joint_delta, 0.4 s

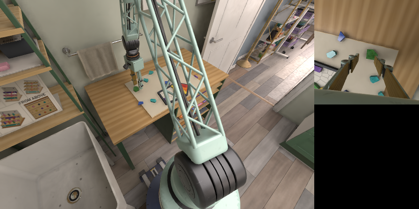R joints 14 46 106 -1 29 -107, 760 -185 78, -2 -1 -100, 100 6 -2, 65. Torso joints 160. Base. Camera 41 164 784, 50 -38 -77, -60 -80 0

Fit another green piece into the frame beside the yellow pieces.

R491515479514498476500 B500500500
